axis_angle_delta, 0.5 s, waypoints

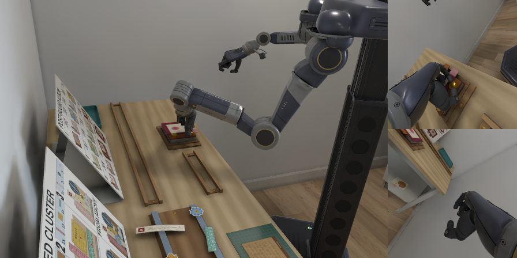R 437 -396 141, 33 -17 -93, 83 53 20, 20, tips 16 23 106, 17 72 107, 6 44 74, -10 40 66, -21 39 59. L 497 110 34, 1 0 -100, -9 100 0, 8, tips 18 -31 107, 19 -63 107, 7 -45 62, -10 -42 56, -22 -41 51. Base. Camera 235 1258 639, 19 -88 -44, -97 -23 4

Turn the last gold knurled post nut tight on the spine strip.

right position: 0.0 0.0 0.0; gripper: 1.9; thumb: 0.0 0.0 0.0; index: 0.0 0.0 0.0; middle: 0.0 0.0 0.0; ring: 0.0 0.0 0.0; little: 0.0 -0.1 0.0
left position: -0.1 0.0 -0.2; rotation: 0.02 0.12 -0.99 3.3; gripper: 0.0; thumb: 0.1 -0.9 -0.4; index: 0.1 0.8 -0.3; middle: 0.0 0.0 0.0; ring: 0.0 0.0 0.0; little: 0.1 0.0 0.1
base: 0.0 0.0 0.0
